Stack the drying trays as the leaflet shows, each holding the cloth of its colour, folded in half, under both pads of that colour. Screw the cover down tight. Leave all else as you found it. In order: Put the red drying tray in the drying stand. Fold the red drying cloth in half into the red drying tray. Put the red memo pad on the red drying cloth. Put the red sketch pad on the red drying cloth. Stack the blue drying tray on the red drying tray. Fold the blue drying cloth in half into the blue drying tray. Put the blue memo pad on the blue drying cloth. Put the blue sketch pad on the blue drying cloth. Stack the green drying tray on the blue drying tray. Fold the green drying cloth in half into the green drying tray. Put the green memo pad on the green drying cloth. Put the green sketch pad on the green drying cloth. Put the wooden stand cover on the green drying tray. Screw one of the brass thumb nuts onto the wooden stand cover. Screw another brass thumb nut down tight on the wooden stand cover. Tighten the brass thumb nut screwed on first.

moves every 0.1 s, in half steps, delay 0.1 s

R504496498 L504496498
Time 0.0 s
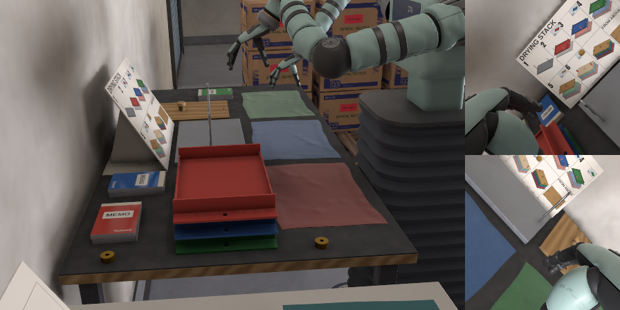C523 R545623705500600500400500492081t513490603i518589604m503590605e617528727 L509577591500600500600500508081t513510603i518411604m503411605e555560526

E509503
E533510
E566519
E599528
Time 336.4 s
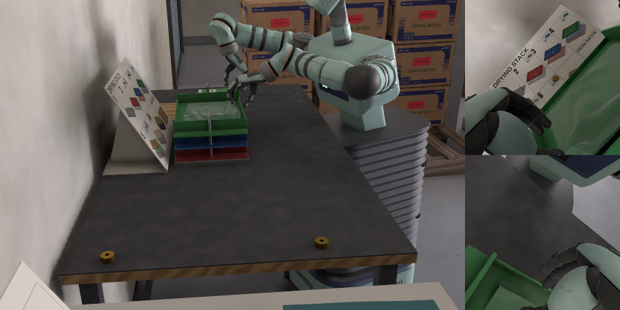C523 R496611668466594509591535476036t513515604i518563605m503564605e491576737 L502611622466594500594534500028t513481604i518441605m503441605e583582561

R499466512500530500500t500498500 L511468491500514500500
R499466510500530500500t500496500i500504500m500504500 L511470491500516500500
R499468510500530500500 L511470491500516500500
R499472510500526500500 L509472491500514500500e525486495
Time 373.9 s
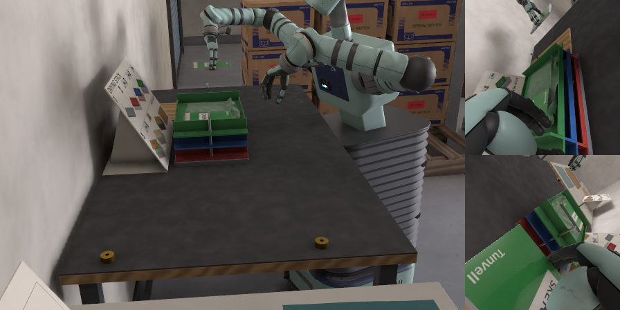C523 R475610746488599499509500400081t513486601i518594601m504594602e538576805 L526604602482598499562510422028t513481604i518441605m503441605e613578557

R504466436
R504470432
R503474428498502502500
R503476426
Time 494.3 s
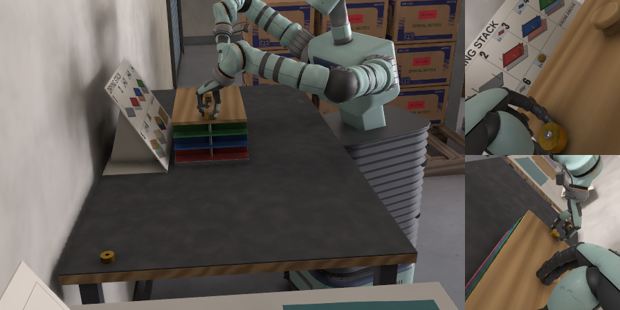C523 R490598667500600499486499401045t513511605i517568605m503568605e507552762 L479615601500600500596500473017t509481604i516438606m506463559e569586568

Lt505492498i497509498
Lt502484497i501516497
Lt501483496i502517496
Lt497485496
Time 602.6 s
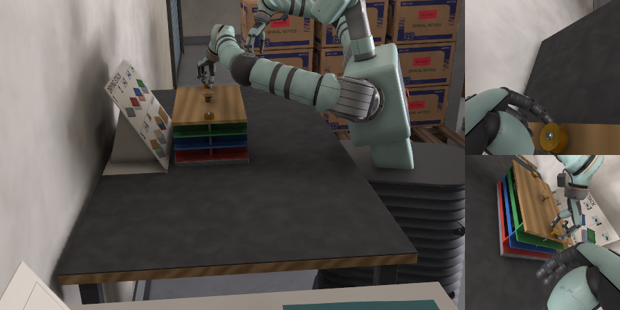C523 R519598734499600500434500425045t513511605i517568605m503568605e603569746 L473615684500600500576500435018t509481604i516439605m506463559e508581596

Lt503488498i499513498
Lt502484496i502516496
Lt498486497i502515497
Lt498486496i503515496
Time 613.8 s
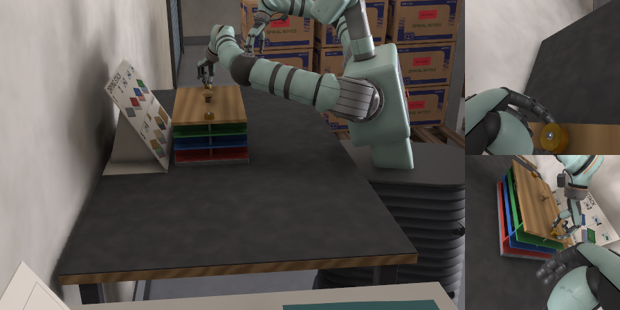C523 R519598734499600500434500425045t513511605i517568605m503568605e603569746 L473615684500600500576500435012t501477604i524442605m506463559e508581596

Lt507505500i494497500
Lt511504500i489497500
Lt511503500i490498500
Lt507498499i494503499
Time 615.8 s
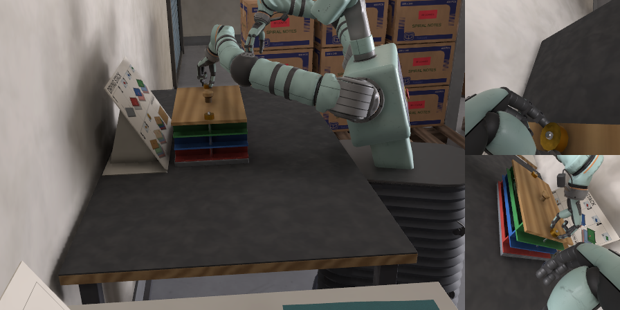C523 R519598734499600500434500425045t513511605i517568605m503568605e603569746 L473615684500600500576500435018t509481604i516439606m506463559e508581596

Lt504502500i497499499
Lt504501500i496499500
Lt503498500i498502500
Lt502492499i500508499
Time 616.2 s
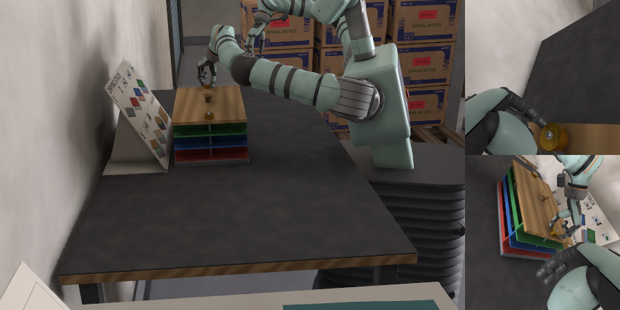C523 R519598734499600500434500425045t513511605i517568605m503568605e603569746 L473615684500600500576500435019t513483604i512439605m506463559e508581596

Lt501486498i502514498
Lt501484497i503516497
Lt497486497
hold
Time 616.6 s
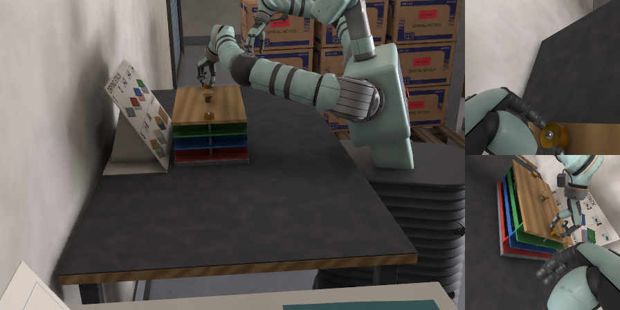C523 R519598734499600500434500425045t513511605i517568605m503568605e603569746 L473615684500600500576500435013t513478604i513443605m506463559e508581596

L503498498
hold
hold
hold
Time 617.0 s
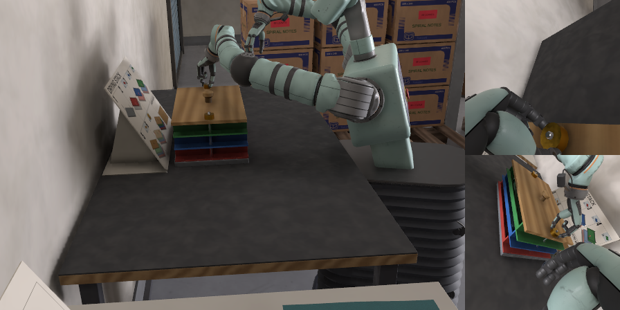C523 R519598734499600500434500425045t513511605i517568605m503568605e603569746 L473615684500600500576500435012t510477604i513443605m506463559e508581596

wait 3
Lt504490497i501511497
Lt503499499i500502499
Lt503505500i500496500
Lt502505500i500496500
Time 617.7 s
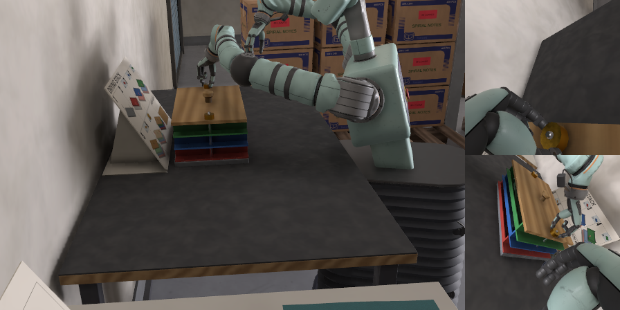C523 R519598734499600500434500425045t513511605i517568605m503568605e603569746 L473615684500600500576500435015t511479603i513441605m506463559e508581596

hold
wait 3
Lm500500502
Lt500500501m500501504
hold
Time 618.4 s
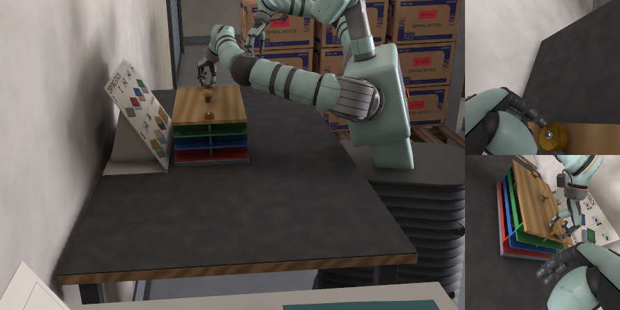C523 R519598734499600500434500425045t513511605i517568605m503568605e603569746 L473615684500600500576500435019t512483604i513438605m506463561e508581596

Lt500497501i499504500
Lt500495500i499505500
Lt500495500i500505500
Lt500495500i500501500
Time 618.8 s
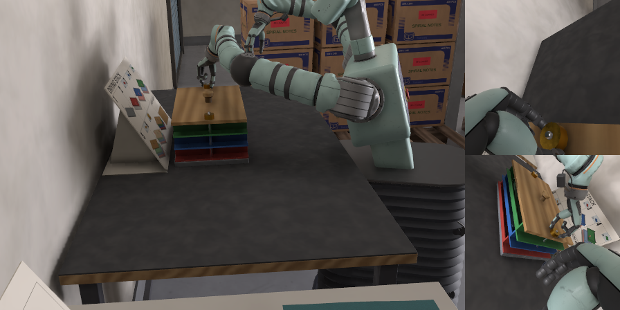C523 R519598734499600500434500425045t513511605i517568605m503568605e603569746 L473615684500600500576500435014t512479605i512441606m506464563e508581596

Lt501497499i501505499m500500499
Lt501493498i502509498m500500498
Lt501488497i502514496m500500497
hold
Lt501487497m500500497
hold
Lt501492498i501509498m500500497
Lt502495499i501506499
Lm500500497
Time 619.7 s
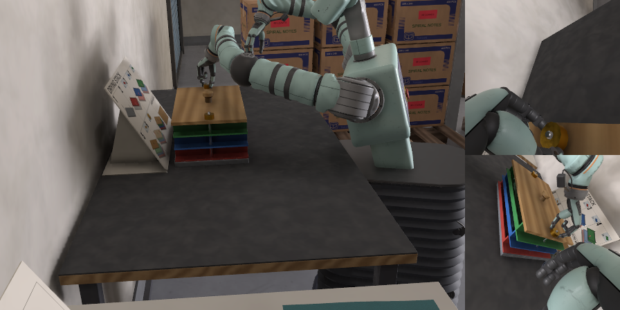C523 R519598734499600500434500425045t513511605i517568605m503568605e603569746 L473615684500600500576500435013t512479604i513443605m506464557e508581596

hold
Lm500499499
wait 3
Lt501493498i501508498m500500499
hold
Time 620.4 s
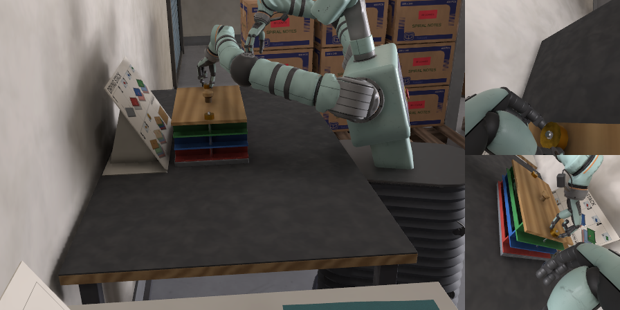C523 R519598734499600500434500425045t513511605i517568605m503568605e603569746 L473615684500600500576500435014t513479604i513443605m506463554e508581596

hold
Lt501492499i501508498
Lm500499499
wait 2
Lt501490498i501510498m500500501
Lt500503500i500497500m500501502
Lt500505500i500495500m500501503
hold
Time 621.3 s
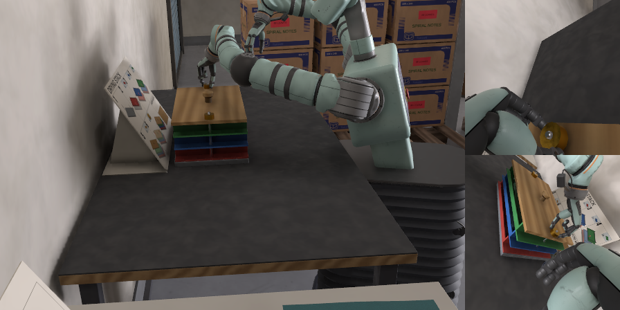C523 R519598734499600500434500425045t513511605i517568605m503568605e603569746 L473615684500600500576500435017t512481605i512440605m506463555e508581596

Lt501503500i499498500m500500502
Lt502501500m500500502
Lt502499500i500501500
Lt501495499i501505499
Lt501487498i502513498m500500501
Lt500483497i502517497
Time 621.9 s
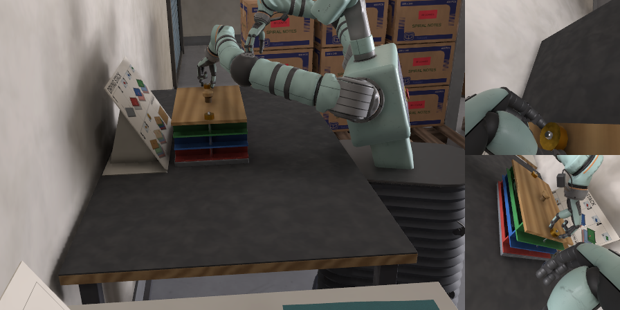C523 R519598734499600500434500425045t513511605i517568605m503568605e603569746 L473615684500600500576500435016t514480604i512441605m506463558e508581596

Lt497485496i503516496
Lt496485496
Lt496484496i503516495
Lt497484496i503516495m500500501
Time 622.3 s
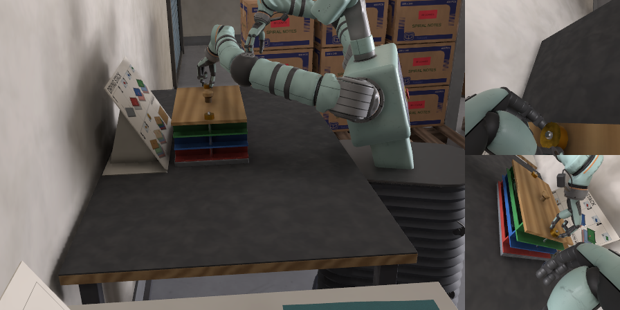C523 R519598734499600500434500425045t513511605i517568605m503568605e603569746 L473615684500600500576500435013t511478604i514443605m506463558e508581596

Lt498483496i504517495
Lt499482496i504517495
Lt499481497i502518495
Li500518495
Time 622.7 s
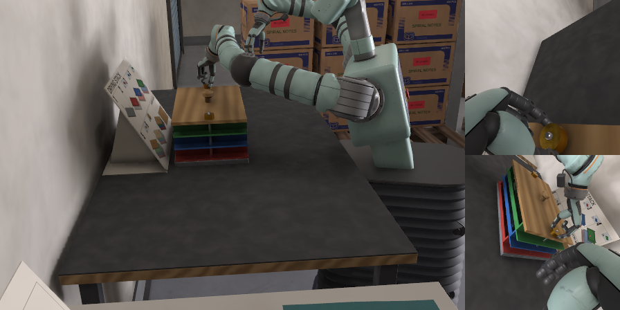C523 R519598734499600500434500425045t513511605i517568605m503568605e603569746 L473615684500600500576500435009t505475604i521444606m506463559e508581596

Lt502482498i497518495
Lt496499500i503504499
Lt495503500i504501500
Lt495504500i504499500
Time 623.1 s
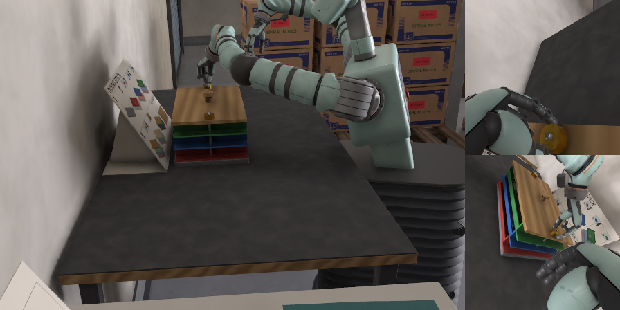C523 R519598734499600500434500425045t513511605i517568605m503568605e603569746 L473615684500600500576500435004t499472604i527446606m506463559e508581596

Lt499506500i499497500
Lt506508500i492494499
Lt514508500i486493499
Lt516506500i485495500
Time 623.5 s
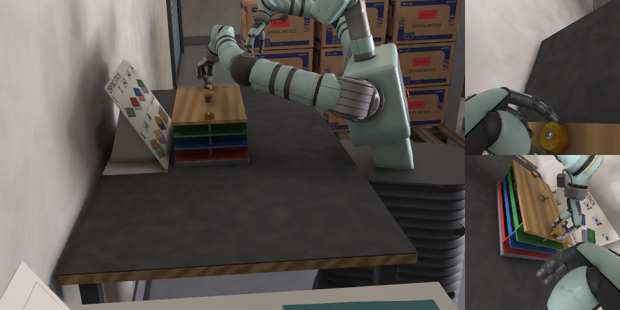C523 R519598734499600500434500425045t513511605i517568605m503568605e603569746 L473615684500600500576500435014t500479605i524441605m506463559e508581596

Lt511501499i490501500
Lt506492498i497509499
Lt502484497i501516497
Lt501483497i502517496
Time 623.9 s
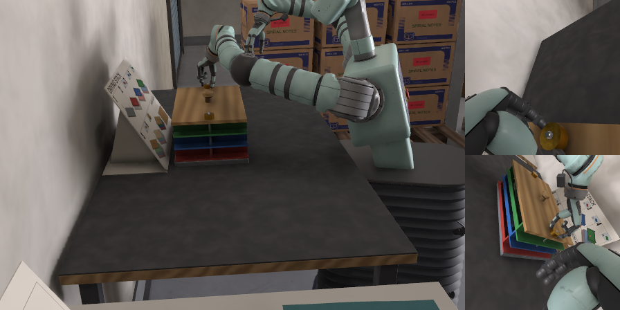C523 R519598734499600500434500425045t513511605i517568605m503568605e603569746 L473615684500600500576500435014t514479604i512442605m506463559e508581596

Lt497486497i503516496
Lt496485496i503516495
Li504516495
Lt497484496i504517495
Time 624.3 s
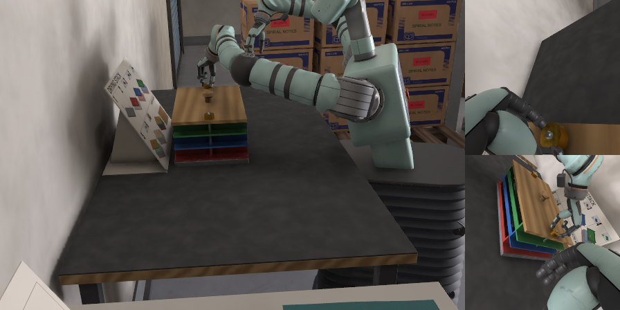C523 R519598734499600500434500425045t513511605i517568605m503568605e603569746 L473615684500600500576500435012t511477604i513443605m506463559e508581596

Lt498483496
Lt499482497i503518495
Lt500482497
Lt502482497i500519494
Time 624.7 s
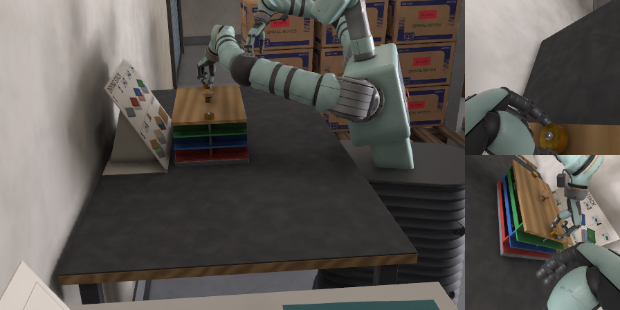C523 R519598734499600500434500425045t513511605i517568605m503568605e603569746 L473615684500600500576500435008t504474604i521444606m506463559e508581596

Lt503483497
Lt495501500i503503499
Lt494505500i503499500
Lt496506500i501498500
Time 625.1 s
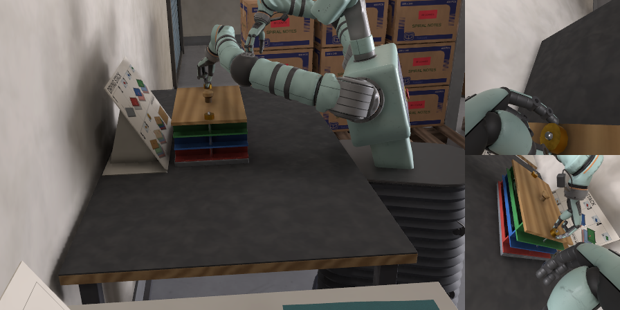C523 R519598734499600500434500425045t513511605i517568605m503568605e603569746 L473615684500600500576500435004t498471604i528446605m506463559e508581596

Lt503508500i496495500
Lt511509500i488493500
Lt516508500i484494500
Lt513503500i488498500
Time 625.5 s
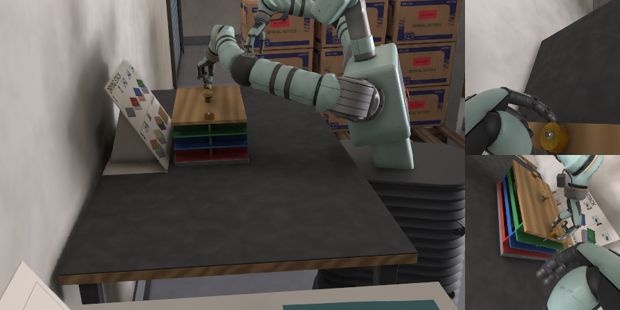C523 R519598734499600500434500425045t513511605i517568605m503568605e603569746 L473615684500600500576500435016t503480605i521440606m506463559e508581596

Lt508495499i495506499
Lt503487498i500514498
Lt501483496i502518496
Lt497486497
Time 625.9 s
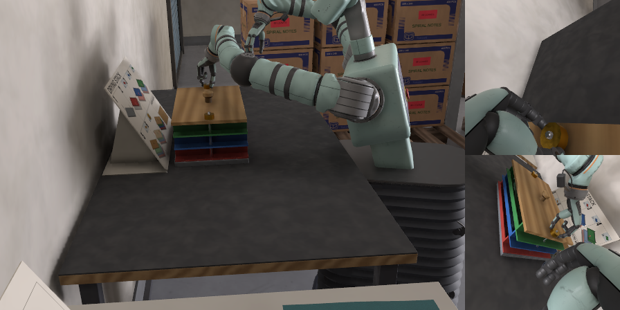C523 R519598734499600500434500425045t513511605i517568605m503568605e603569746 L473615684500600500576500435013t513478604i512442606m506463559e508581596

Lt497486496i503516495
Lt497485496i504517495
Lt497484496
Lt497483496i503518494
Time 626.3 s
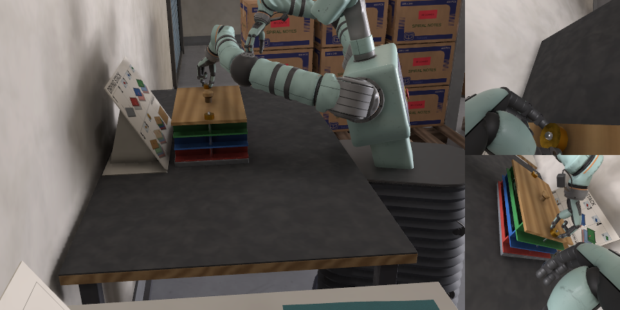C523 R519598734499600500434500425045t513511605i517568605m503568605e603569746 L473615684500600500576500435012t509477604i515442606m506463559e508581596

Lt498482496i503518494
Lt499482497i502519495
Lt501482497
Lt503482497i498519494
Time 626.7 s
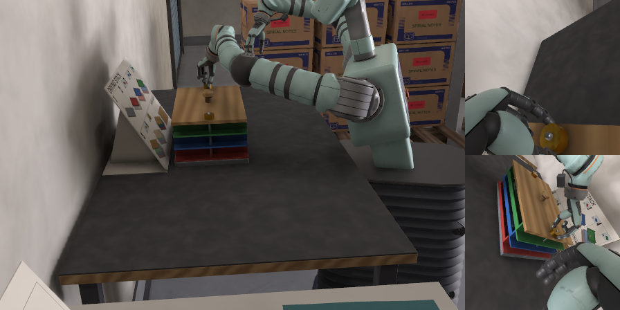C523 R519598734499600500434500425045t513511605i517568605m503568605e603569746 L473615684500600500576500435007t502473604i523444606m506463559e508581596

Lt495500500i504505499
Lt494503500i505502499
Lt495505500i503500499
Lt500507500i498497499
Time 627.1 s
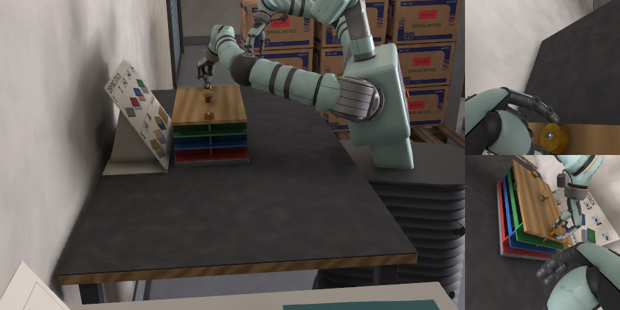C523 R519598734499600500434500425045t513511605i517568605m503568605e603569746 L473615684500600500576500435007t496474604i530445605m506463559e508581596

Lt509508500i491494500
Lt515508500i485493500
Lt515506500i485496500
Lt510499500i492502500
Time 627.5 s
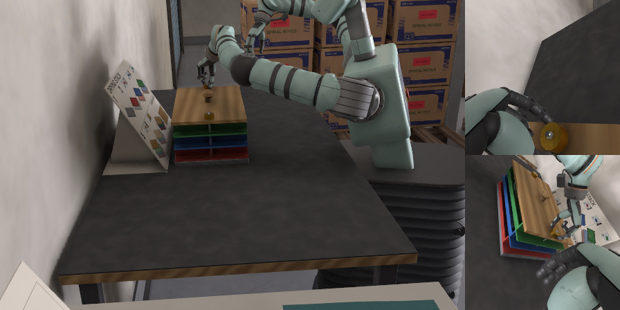C523 R519598734499600500434500425045t513511605i517568605m503568605e603569746 L473615684500600500576500435019t509482605i515438605m506463559e508581596

Lt505490498i498511498
Lt502483497i502517497
Lt497484496i502517496
hold
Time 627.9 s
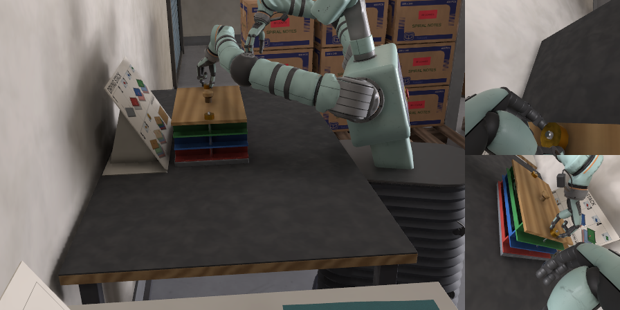C523 R519598734499600500434500425045t513511605i517568605m503568605e603569746 L473615684500600500576500435012t513478604i513443605m506463559e508581596

Lt497485496i503516495
Lt497485496i504516495
Lt498484496i505517495
Lt498483496
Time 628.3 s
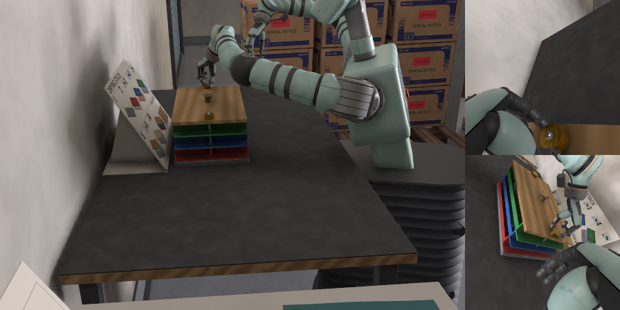C523 R519598734499600500434500425045t513511605i517568605m503568605e603569746 L473615684500600500576500435011t508477604i516443605m506463559e508581596

Lt499482497i502518495
Lt501482498i500518495
Lt503483498i499519495
Lt496500500i504505499
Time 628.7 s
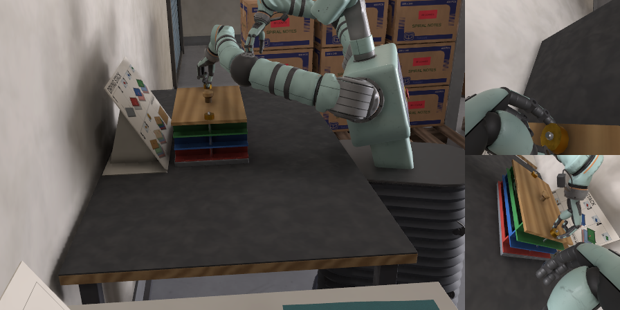C523 R519598734499600500434500425045t513511605i517568605m503568605e603569746 L473615684500600500576500435004t501471604i524445606m506463559e508581596

Lt495503500i504502499
Lt495505500i503500499
Lt499505500i501498499
Lt506507500i495495500
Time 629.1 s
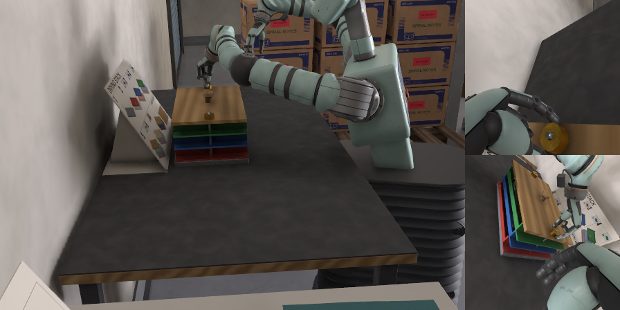C523 R519598734499600500434500425045t513511605i517568605m503568605e603569746 L473615684500600500576500435008t495475604i529445605m506463559e508581596

L502498496t513508500i488493500
Lt516507500i484495500
Lt512502500i489499500
Lt506494499i495507499
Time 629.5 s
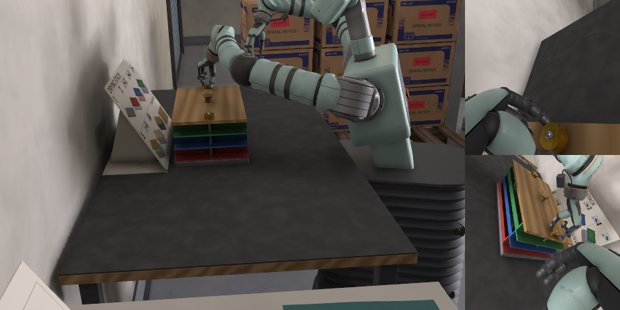C523 R519598734499600500434500425045t513511605i517568605m503568605e603569746 L473615684500600500576500435019t512482605i513438605m506463559e508581596

Lt502486497i500515497
Lt501483496i502517496
Lt498485496i503516496
Lt497485496
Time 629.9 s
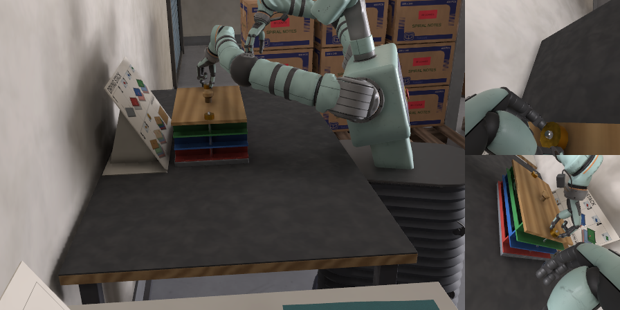C523 R519598734499600500434500425045t513511605i517568605m503568605e603569746 L473615684500600500576500435012t512478604i512443605m506463559e508581596

Lt497485496i504516495
Lt498484496i504516495
Lt499483496i504517495
Lt500483497i503517495
